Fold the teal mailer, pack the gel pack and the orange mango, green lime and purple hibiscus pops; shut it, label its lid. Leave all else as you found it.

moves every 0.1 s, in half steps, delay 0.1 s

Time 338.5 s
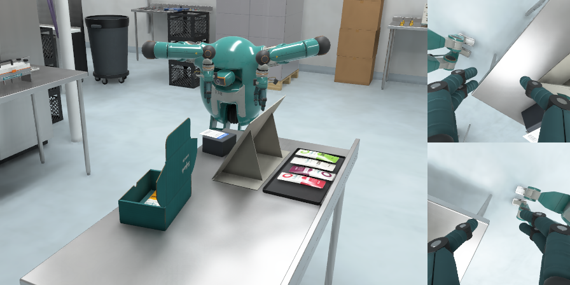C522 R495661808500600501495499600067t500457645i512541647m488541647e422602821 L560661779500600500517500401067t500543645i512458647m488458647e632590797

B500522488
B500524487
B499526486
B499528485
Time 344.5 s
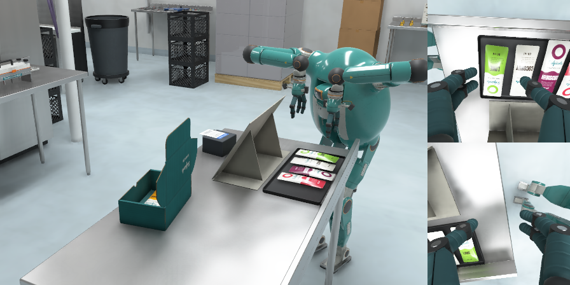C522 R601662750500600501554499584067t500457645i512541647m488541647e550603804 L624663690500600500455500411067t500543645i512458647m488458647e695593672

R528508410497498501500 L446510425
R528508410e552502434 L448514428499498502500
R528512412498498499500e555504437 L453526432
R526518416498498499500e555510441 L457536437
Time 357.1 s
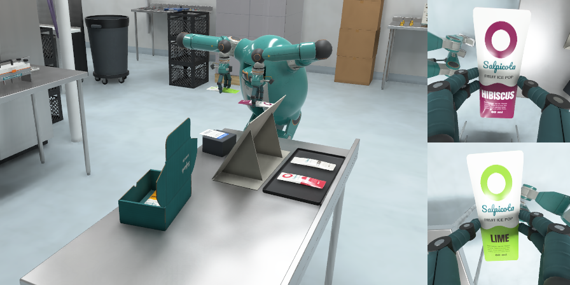C522 R514661852500600500543500590056t500464645i512537646m488537647e458602901 L553661789500600500463500407056t500537645i512464646m488464647e627591774

B541474520
B543472521
B545471522
B547470522
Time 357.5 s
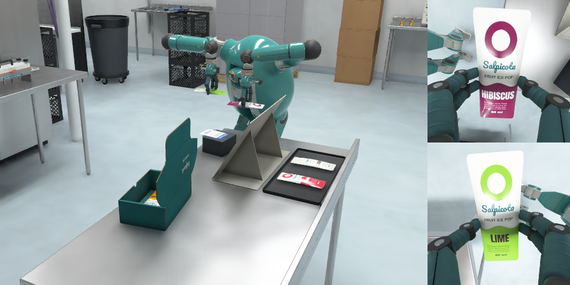C522 R496661843500600500537500593056t500464645i512537646m488537647e438602889 L539661783500600500469500405056t500537645i512464646m488464647e614591772

B549469523
B551468524
B552467525
B553466526
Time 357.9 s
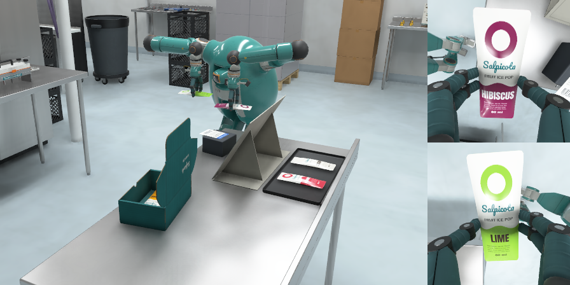C522 R475661831500600500531500595056t500464645i512537646m488537647e415602873 L523661774500600500476500403056t500537645i512464646m488464647e599591769

B555465526
B557464527
B558464527
B558464528
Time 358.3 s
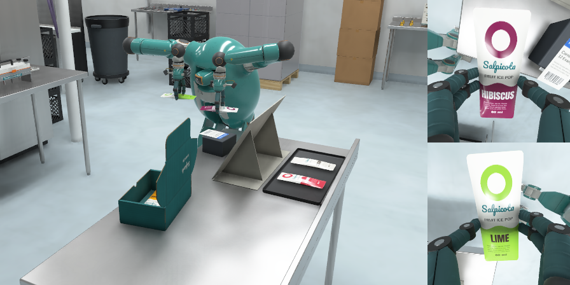C522 R453661816500600500523500597056t500464645i512537646m488537647e390602853 L505661763500600500484500401056t500537645i512464646m488464647e582591764

B559463528
B560462529
B561461529
B561461529
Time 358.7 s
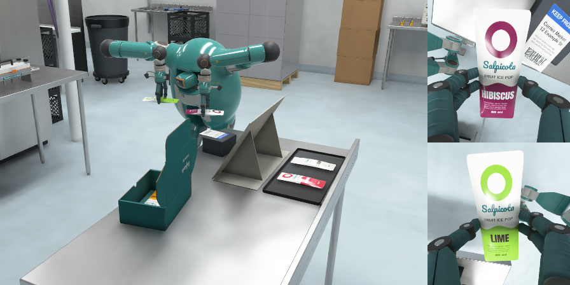C522 R432661798500600500514500599056t500464645i512537646m488537647e366602830 L488661750500600500492500400056t500537645i512464646m488464647e564591757

B562461529
B563461530
B562461530
B562461530
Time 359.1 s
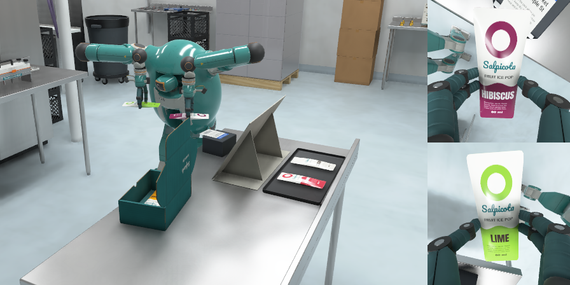C522 R410661777500600500505500600056t500464645i512537646m488537647e342602803 L471661734500600500501500400056t500537645i512464646m488464647e546591749

B562461530
B562461530
B562461529
B562462529
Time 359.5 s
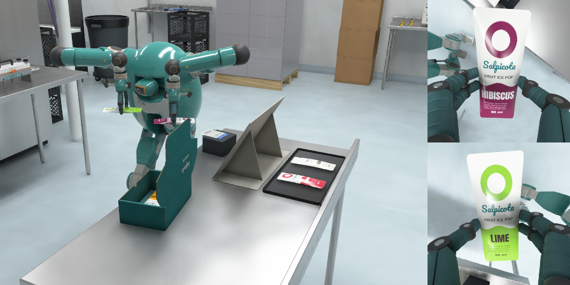C522 R391661754500600500496500600056t500464645i512537646m488537647e321602774 L455661717500600500510500401056t500537645i512464646m488464647e529591738

B561462529
B560462529
B559463528
B558463527
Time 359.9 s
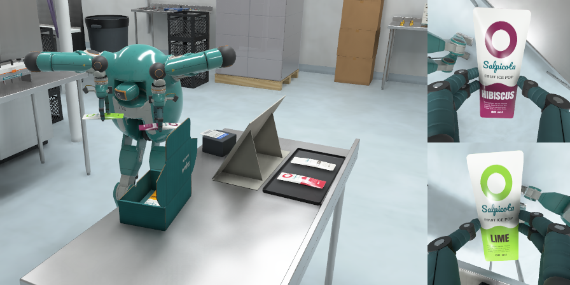C522 R375661730500600500487500599056t500464645i512537646m488537647e303602743 L442661699500600500519500402056t500537645i512464646m488464647e513591727

B557464527
B556465527
B555465526
B553466526
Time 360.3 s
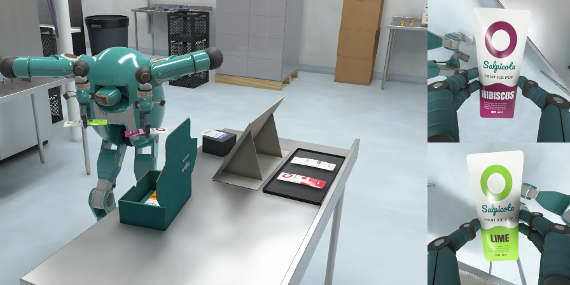C522 R361661707500600500479500598056t500464645i512537646m488537647e288602714 L430661681500600500527500404056t500537645i512464646m488464647e499591715

Lt500490498i500506500 B552467525
B550468524
B548469523
B547471522
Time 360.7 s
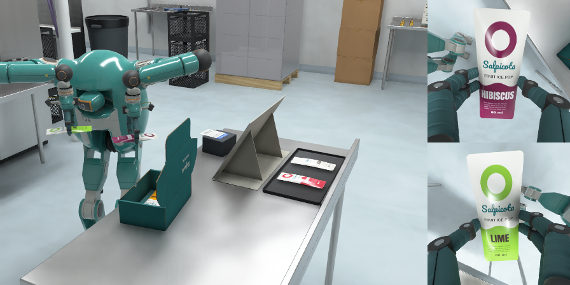C522 R350661685500600500472500596056t500464645i512537646m488537647e277602686 L421661665500600500534500406055t500536645i512463647m488464647e487591703

B545472521
B542473521
B540474520
B538475518
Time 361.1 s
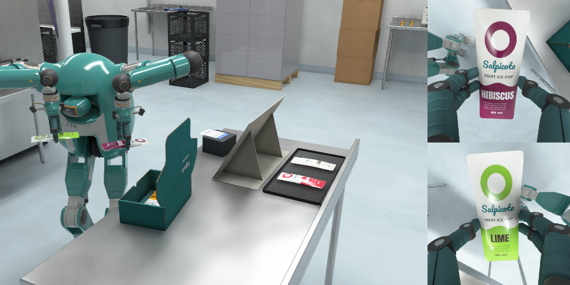C522 R344661667500600500467500594056t500464645i512537646m488537647e269602661 L416661651500600500539500408055t500536645i512463647m488464647e478591691

B536476517
B534478516
B532480515
B529482514
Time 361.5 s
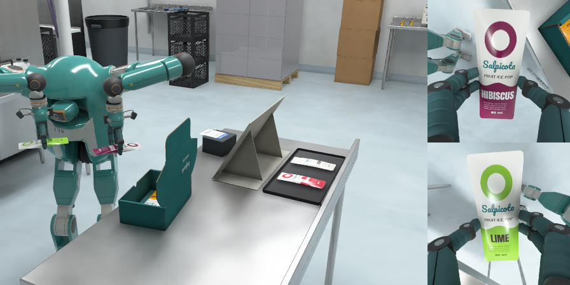C522 R337661649500600500461500592056t500464645i512537646m488537647e264602640 L410661637500600500545500411055t500536645i512463647m488464647e471591682

B526483513
B524484512
B522486510
B519488509
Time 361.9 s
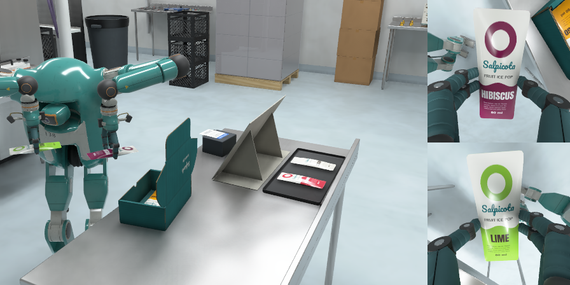C522 R334661637500600500458500591056t500464645i512537646m488537647e261602625 L407661628500600500548500412055t500536645i512463647m488464647e466591675

B516489508
B513491507
L499498502 B510493505
B508495503
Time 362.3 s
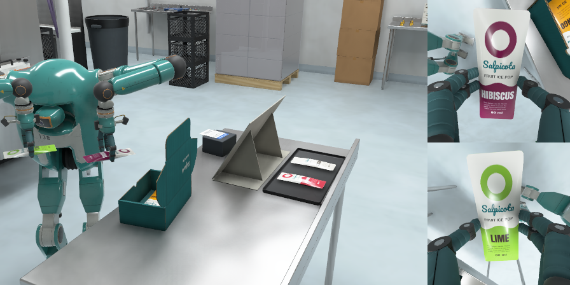C522 R332661630500600500456500590056t500464645i512537646m488537647e259602615 L406661623500600500550500413055t500536645i512463647m488464647e463591670

B506496502
hold
hold
hold
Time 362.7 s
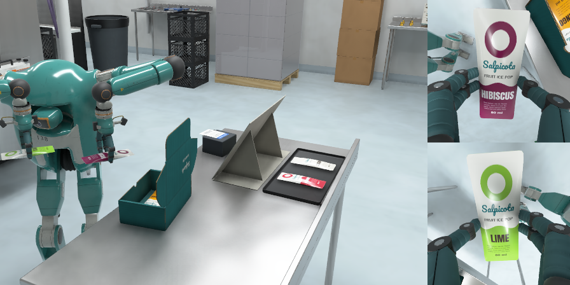C522 R331661628500600500455500589056t500464645i512537646m488537647e259602612 L405661620500600500551500414055t500536645i512463647m488464647e462591668

hold
hold
hold
B501499503
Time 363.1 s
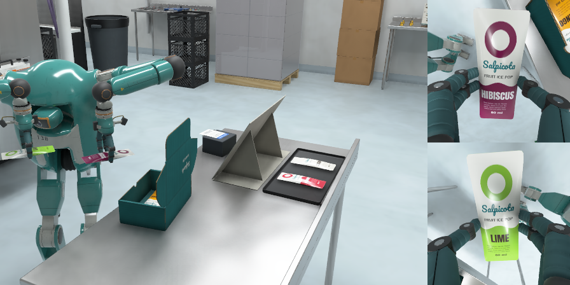C522 R332661628500600500455500589056t500464645i512537646m488537647e259602612 L405661621500600500551500414055t500536645i512463647m488464647e462591668

B502496509
B504492517
B507488526
B509485534
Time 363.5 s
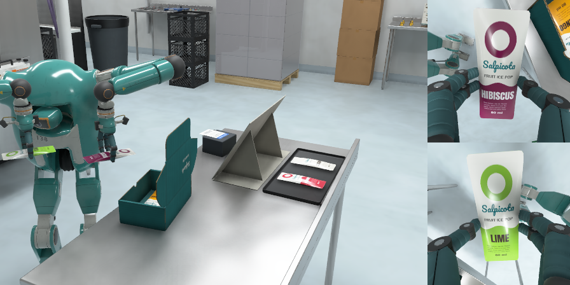C522 R333661627500600500452500588056t500464645i512537646m488537647e260602609 L407661622500600500554500416055t500536645i512463647m488464647e462591671

B511482542
B514479549
B516476555
B517473561
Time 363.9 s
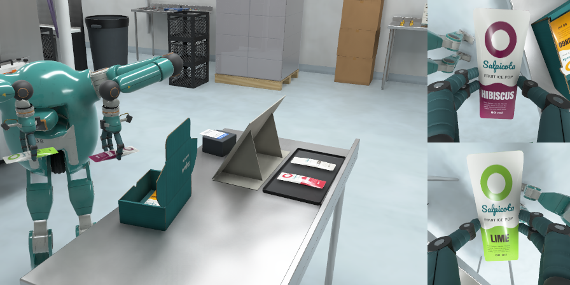C522 R337661621500600500441500580056t500464645i512537646m488537647e266602595 L411661626500600500564500424055t500536645i512463647m488464647e459591681

B518471566
B520470571
B521468575
B522467579
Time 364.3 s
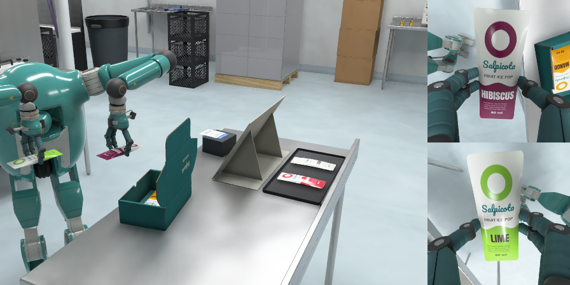C522 R343661614500600500427500569056t500464645i512537646m488537647e280602574 L414661633500600500577500436055t500536645i512463647m488464647e452591696

B523466581
B524465582
B524465582
B523465582
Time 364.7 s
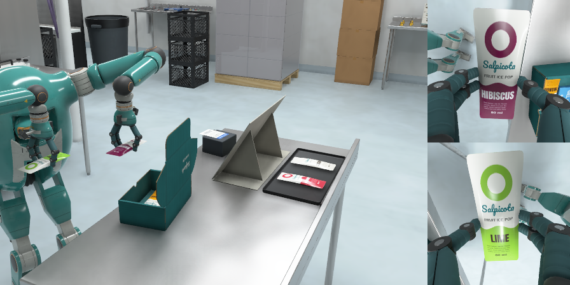C522 R354661607500600500413500549056t500464645i512537646m488537647e302602553 L419661642500600500590500457055t500536645i512463647m488464647e439591713

B523466581
B523466579
B522468576
B520469572
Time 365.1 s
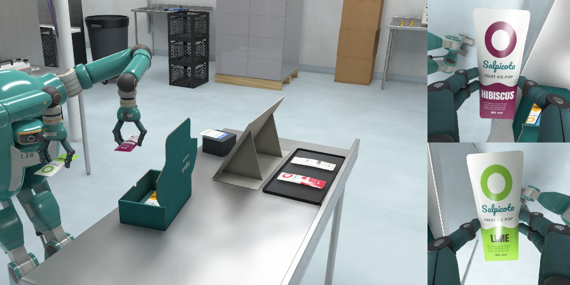C522 R368661602500600500403500523056t500464645i512537646m488537647e329602538 L420661654500600500599500483055t500536645i512463647m488464647e423591727

B519471568
B517473563
B516475557
B514478551
